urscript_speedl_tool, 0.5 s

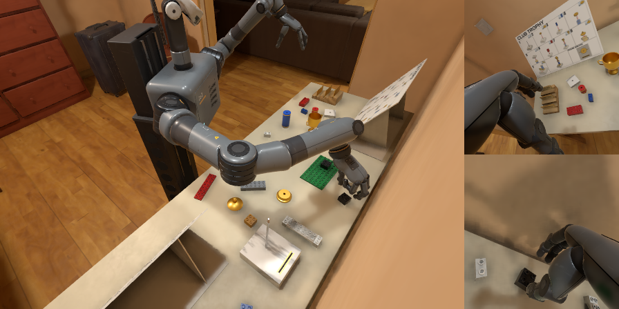R 360 679 499, 3 100 -2, 58 -4 -81, 48, tips 17 14 124, 26 78 125, 6 79 125, -13 40 67. L 249 454 1170, 0 100 0, -96 0 28, 96, tips 17 13 122, 29 -106 123, 6 -107 125, -18 -107 121. Base. Camera 1512, -4 70 71, 100 6 0

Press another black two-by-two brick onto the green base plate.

speedl(in_tool([-0.004, 0.000, 0.086, 0.00, 0.00, 0.03]), a=5) # right
rq_move(127) # right
set_thumb([0.000, 0.000, 0.000]) # right
set_index([0.000, 0.000, 0.000]) # right
set_middle([0.000, 0.000, 0.000]) # right
set_ring([0.000, 0.000, 0.000]) # right
speedl(in_tool([0.000, 0.000, 0.000, 0.00, 0.00, 0.00]), a=5) # left
rq_move(0) # left
set_thumb([0.000, 0.000, 0.000]) # left
set_index([0.000, 0.000, 0.000]) # left
set_middle([0.000, 0.000, 0.000]) # left
set_ring([0.000, 0.000, 0.000]) # left
set_base([0.000, 0.000, 0.000])
